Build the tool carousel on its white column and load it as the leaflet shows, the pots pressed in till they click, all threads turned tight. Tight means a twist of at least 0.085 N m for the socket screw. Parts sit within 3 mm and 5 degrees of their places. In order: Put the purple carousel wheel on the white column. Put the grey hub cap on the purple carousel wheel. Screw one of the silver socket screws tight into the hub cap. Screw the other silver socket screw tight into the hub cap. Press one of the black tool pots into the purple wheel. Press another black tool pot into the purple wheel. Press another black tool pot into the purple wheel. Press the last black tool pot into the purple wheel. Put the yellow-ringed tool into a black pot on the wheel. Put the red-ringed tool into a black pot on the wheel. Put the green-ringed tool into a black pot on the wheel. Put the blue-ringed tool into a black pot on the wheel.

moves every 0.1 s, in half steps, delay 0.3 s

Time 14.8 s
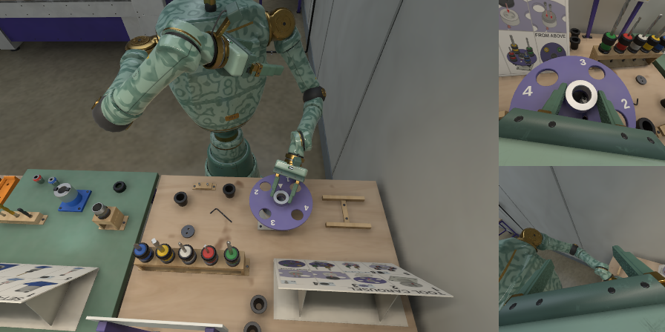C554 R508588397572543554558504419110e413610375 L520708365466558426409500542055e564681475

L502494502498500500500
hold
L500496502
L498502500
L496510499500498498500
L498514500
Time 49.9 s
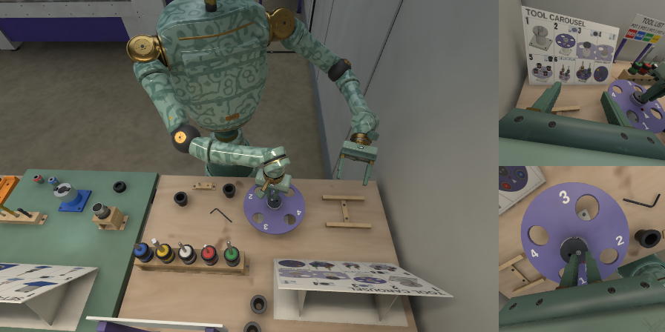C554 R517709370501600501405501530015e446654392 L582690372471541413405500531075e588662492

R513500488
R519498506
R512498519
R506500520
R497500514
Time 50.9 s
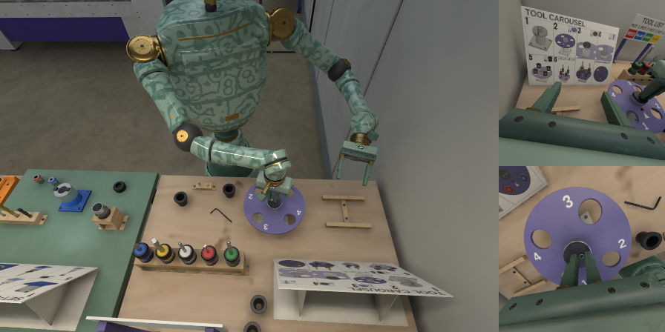C554 R517710368500600501405500531014e448653393 L582690372471541413405500532075e588662492

R512498509
R500498510
R485498511
R482500498
R485500484
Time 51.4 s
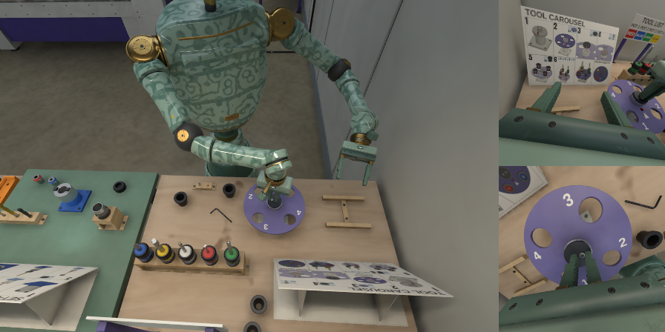C554 R518710369500600501405500531014e449653393 L581690372471541413405500532075e588662491

R482500478
R485500474
R498500479
R513498486
R518498504
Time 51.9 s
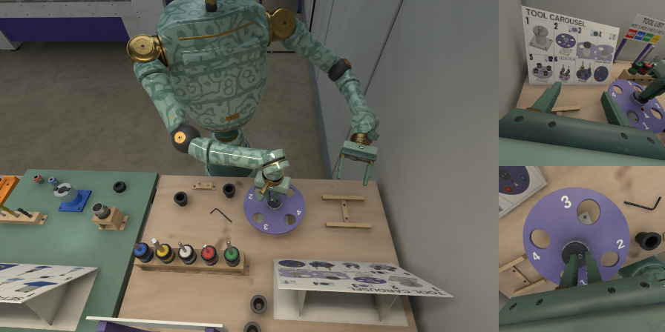C554 R516709367502600501405501530015e446653392 L582690372471541413405500531075e588662492

R513498517
R513498523
R511498525
R499498522
R485498513
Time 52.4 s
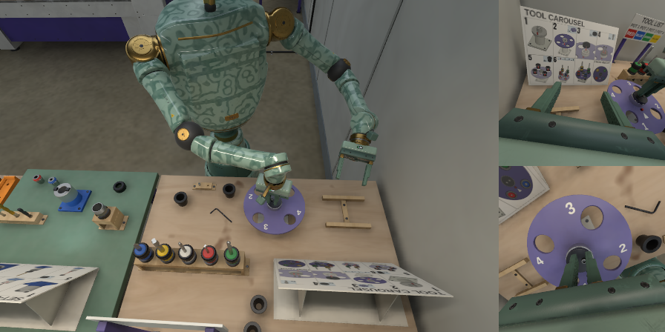C554 R517710366500600501405500531015e450652393 L581690372471541413405500532075e588662491

R480498498
R485498484
R485500474
R487500475
R500500480
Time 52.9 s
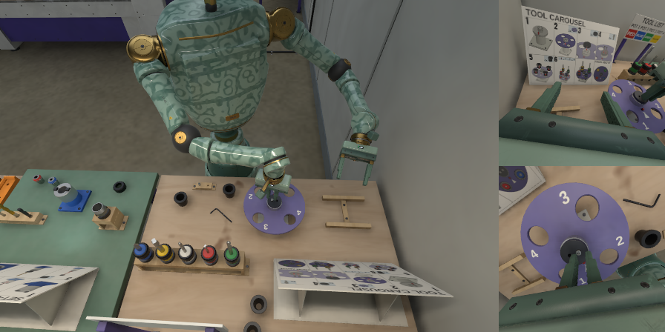C554 R516709370501600501405501530015e446654392 L582690372471541413405500531075e588662492

R513498488
R518498504
R513498515
R513498523
R511498525
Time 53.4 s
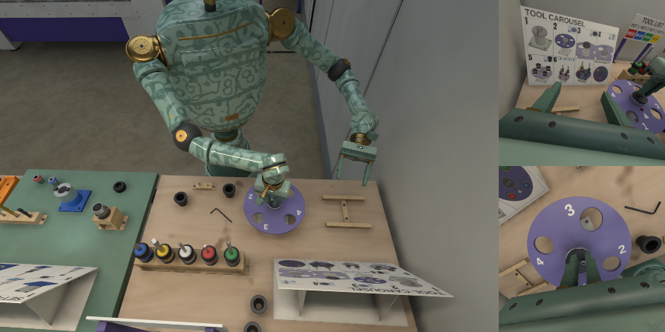C554 R516709365500600501405500531015e450652393 L581690372471541413405500532075e588662491

R499498522
R484498515e472508488
R482500498
R485500484
R485500474
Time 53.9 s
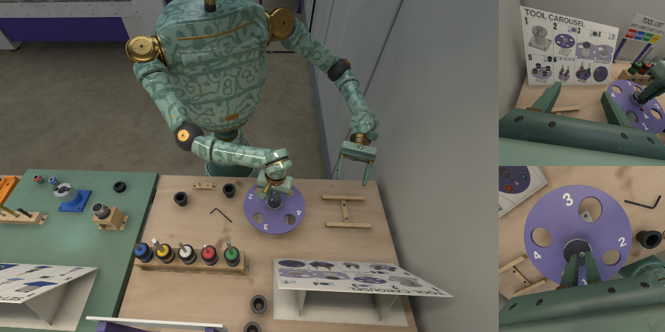C554 R517709370500600500405500530014e447654392 L582690372471541413405500532075e588661492

R484500468
R496500471
R512500484
R519498506
R512498521
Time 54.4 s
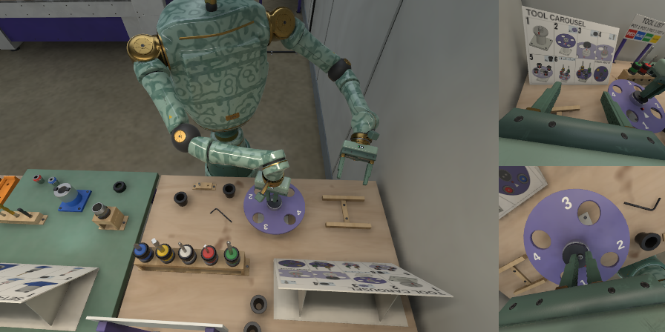C554 R516709366501600501405501530014e447652392 L582690372471541413405500532075e588661491

R507500524
R500500518
R496500507
R495500503
hold
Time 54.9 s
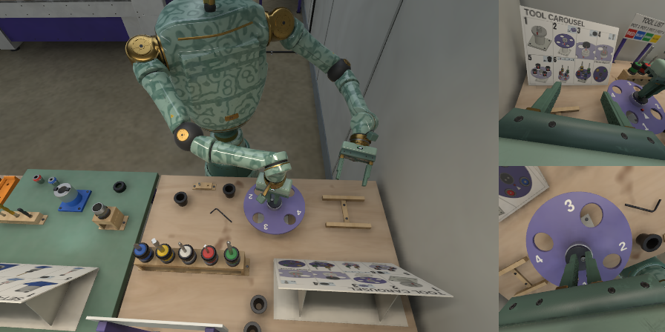C554 R517710368500600500405500531014e449652393 L581690372471541413405500532075e588661491

hold
R500500500500500500486
hold
hold
hold
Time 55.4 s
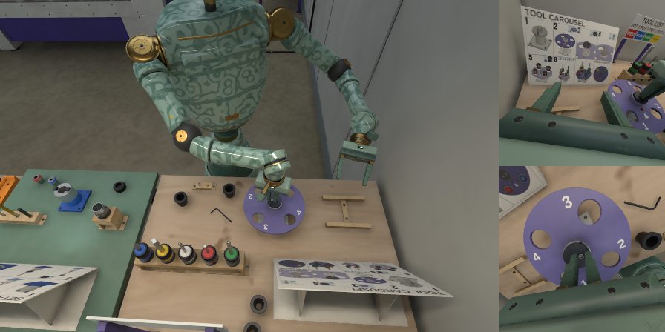C554 R517710368501600501405500531014e448653393 L581690372471541413405500532075e588661491

R500498500500502500500
R500498500500516500500
R500498500500528500500
R500498500500534500500
R500498500500534500500
R500498500500524500500
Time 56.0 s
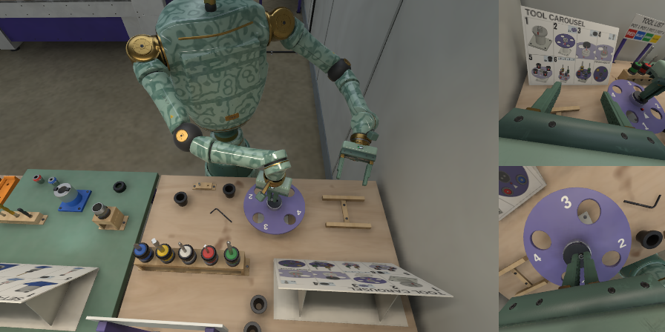C554 R517710368500600501408500538009e448653393 L581690372471541413405500532075e588661491

R500498500500516500500
R500498500500512500500
R500498500500512500500
R500498502500512500500
R500498502498512500500
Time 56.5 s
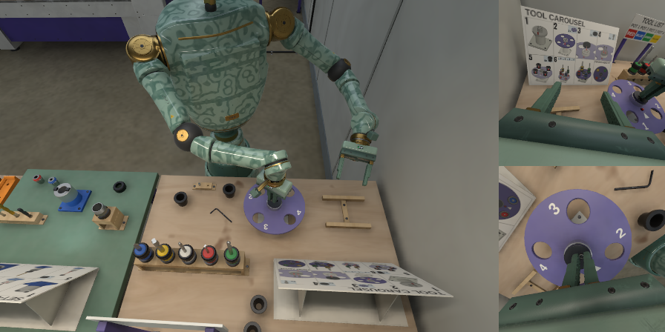C554 R517710368500600501418500557009e449653393 L581690372471541413405500532075e588661491

R500498500498520500500
R500498500500530498500
R500498500500534498500
R500498500500534500500
R500498500500534500500
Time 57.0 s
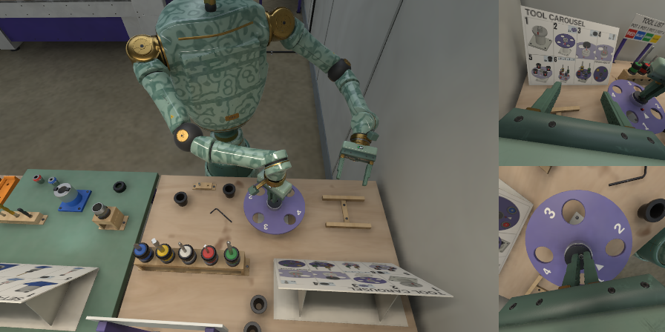C554 R517710368500600500427500568009e449653393 L581690372471541413405500532075e588661491

R500498500500534500500
R498498500500534500500
R498498500500534500500
R500498500500534500500
R500498500500532500500
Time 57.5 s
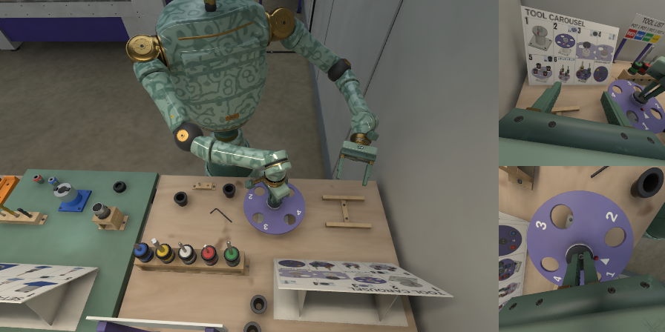C554 R517710368501600501453500588008e449653393 L582690372471541413405500532075e588661491

R500498502500524500500
R500498502500516500500
R500498502500514500500
R500498502500512500500
R500498502500512500500
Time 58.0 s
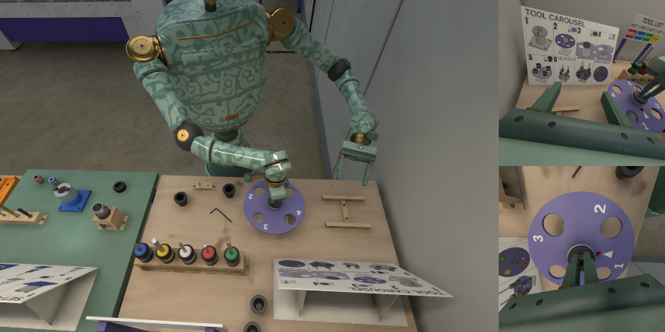C554 R517710367500600501481499598009e449653393 L582690372471541413405500532075e588661491

R500498502500514500500
R498498500500522500500
R498498500500530500500
R498498500500534500500
R500498500500534500500
